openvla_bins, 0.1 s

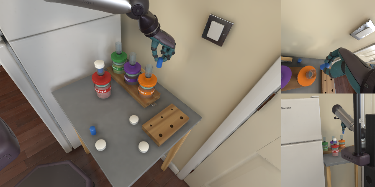R 81 -145 637, -6 67 74, 97 -14 20, 15, tips 15 32 125, 24 62 125, 7 63 125, -11 43 56, -22 42 51. Camera 630, 7 -67 -74

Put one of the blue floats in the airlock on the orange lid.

122 128 131 127 126 127 1 128 128 128 128 128 128 128 128 128 128 128 128 128 128 128
